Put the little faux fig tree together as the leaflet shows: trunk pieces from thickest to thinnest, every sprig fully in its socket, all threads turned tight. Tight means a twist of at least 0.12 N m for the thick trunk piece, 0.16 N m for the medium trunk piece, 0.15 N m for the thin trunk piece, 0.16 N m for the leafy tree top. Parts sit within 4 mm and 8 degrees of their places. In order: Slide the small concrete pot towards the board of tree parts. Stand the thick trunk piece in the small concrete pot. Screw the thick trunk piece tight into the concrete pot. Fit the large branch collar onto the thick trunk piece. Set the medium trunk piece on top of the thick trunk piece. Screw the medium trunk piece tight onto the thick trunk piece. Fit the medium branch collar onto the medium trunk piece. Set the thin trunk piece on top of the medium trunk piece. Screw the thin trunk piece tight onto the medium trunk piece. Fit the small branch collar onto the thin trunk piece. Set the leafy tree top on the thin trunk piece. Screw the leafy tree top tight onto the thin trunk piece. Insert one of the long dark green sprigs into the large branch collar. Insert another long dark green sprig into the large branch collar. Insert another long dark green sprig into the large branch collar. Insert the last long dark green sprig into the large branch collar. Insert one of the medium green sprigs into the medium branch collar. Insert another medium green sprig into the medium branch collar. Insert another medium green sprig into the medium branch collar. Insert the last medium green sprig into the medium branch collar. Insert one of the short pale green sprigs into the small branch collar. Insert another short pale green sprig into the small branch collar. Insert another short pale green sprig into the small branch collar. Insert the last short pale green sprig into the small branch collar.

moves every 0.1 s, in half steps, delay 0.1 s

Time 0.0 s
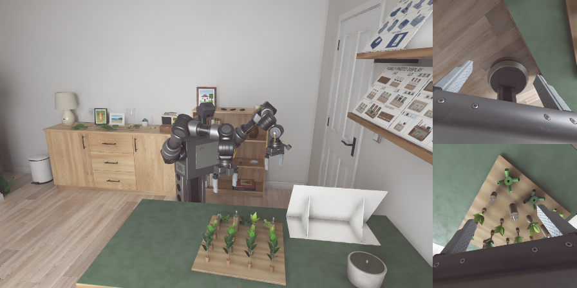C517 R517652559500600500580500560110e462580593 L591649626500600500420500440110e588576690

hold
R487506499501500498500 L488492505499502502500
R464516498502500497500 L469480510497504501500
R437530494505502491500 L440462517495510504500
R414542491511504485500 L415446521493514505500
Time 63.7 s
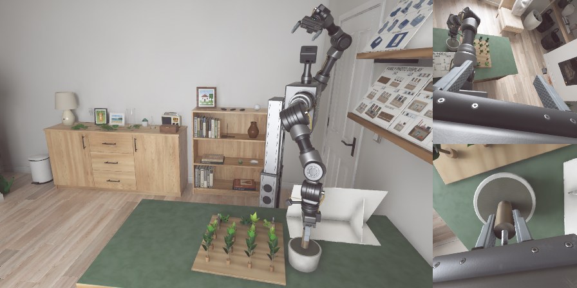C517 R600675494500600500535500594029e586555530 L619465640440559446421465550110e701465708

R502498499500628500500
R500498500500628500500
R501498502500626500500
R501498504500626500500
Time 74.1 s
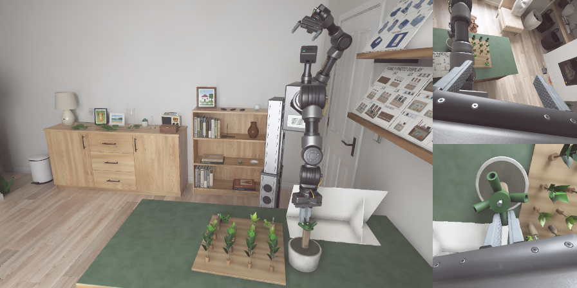C517 R599662502500600501401500486012e602533528 L619465640440559446421465550110e702465708

R501504502500500500500
hold
hold
R500498500
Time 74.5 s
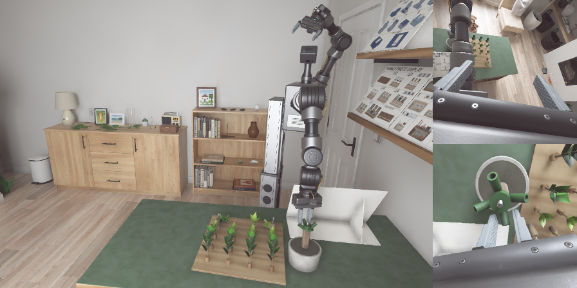C517 R599662502500600501401500486027e601534528 L619465641440559446421465550110e702465708

R500486500
R501472502
R500456504
R496452512502496499521
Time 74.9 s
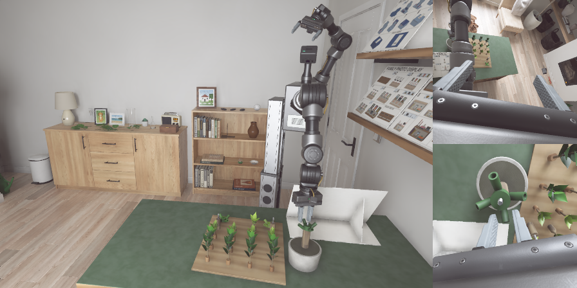C517 R599659502500600501401500485027e602532528 L619465640440559446421465550110e702465708

R479474540505488496500
R458508571509482495500
R439540589509478497500e480528497
R429556590506474498500
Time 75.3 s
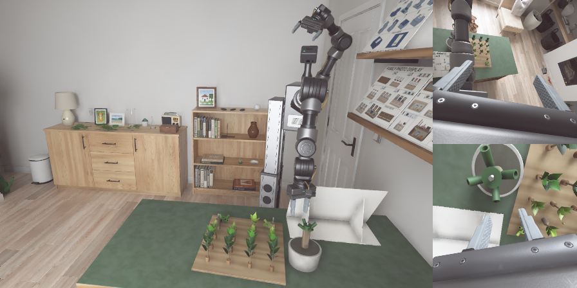C517 R593656512502600505403503477048e602526529 L620465641440559446421465550110e702465708

R425568592502472499500
R433570589496472500500
R447572582492474501500
R462574570490478502500
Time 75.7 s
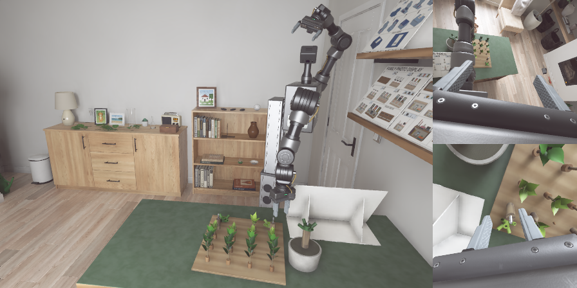C517 R579670530501600505409503458048e595537529 L619465640440559446421465550110e701465708

R480566544493484503500
R492554524494490502500
R501530508
hold
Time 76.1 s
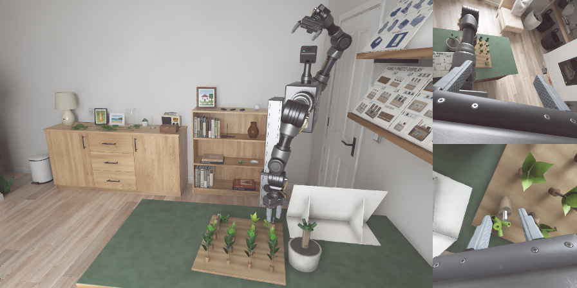C517 R575682538500600500414500449048e586550530 L619465641440559446421465550110e701465708

hold
hold
hold
hold
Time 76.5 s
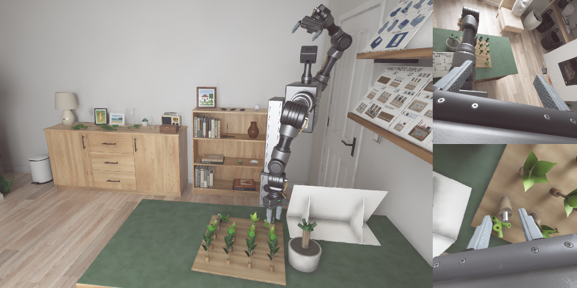C517 R575683538500600500414500449048e586551531 L619465640440559446421465550110e701465708

R497526499
R497552499
R498560501
R498550501
